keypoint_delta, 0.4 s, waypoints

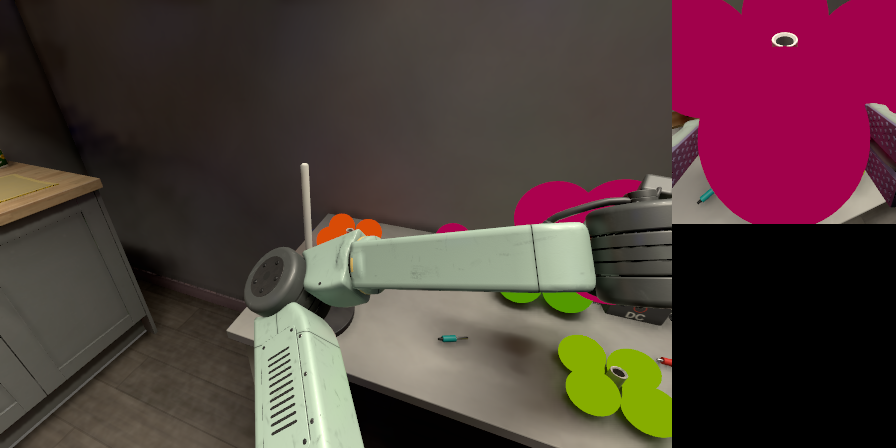R 366 247 334, 59 49 64, 74 0 -67, 113. Base. Head 21 30. Camera 588, 0 50 87, 100 0 0

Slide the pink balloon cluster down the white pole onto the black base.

R381446537476500501487501530 B500500500 E499500
